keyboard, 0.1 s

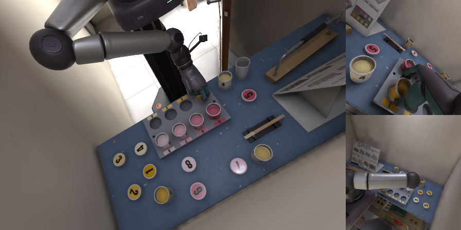R -39 620 384, 0 100 -1, 47 -1 -88, 48, tips 15 12 125, 24 75 126, 6 76 125, -10 42 56, -22 42 51. Base. Camera 697, -23 88 41, 97 25 0

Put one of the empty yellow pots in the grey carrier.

> f2 x15
